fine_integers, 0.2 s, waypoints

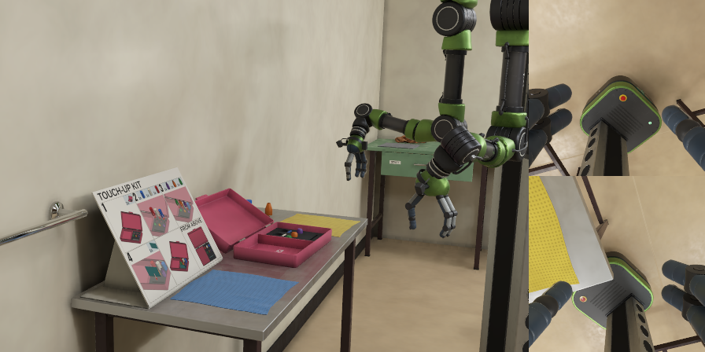R 358 -407 1009, 0 0 -100, -64 -77 0, 76, tips 0 -47 146, 12 46 147, -12 46 147. L 358 401 1009, 1 0 -100, 64 -77 0, 76, tips 0 47 146, 12 -46 147, -12 -46 147. Base. Camera 963 1971 1418, -11 -98 -17, -99 10 2
35761,-40744,100867,-29508,10761,-28,7576,0,-4719,14579,1152,4568,14690,-1152,4567,14690,35806,40124,100949,29538,10697,110,7603,0,4738,14558,1152,-4575,14699,-1151,-4574,14699,0,0,0

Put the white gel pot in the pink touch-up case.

35983,-40534,100863,-29543,10769,0,7681,0,-4801,14575,1152,4606,14690,-1151,4605,14690,36047,40377,100839,29528,10691,44,7643,0,4768,14557,1152,-4612,14699,-1152,-4612,14699,3581,3305,-714
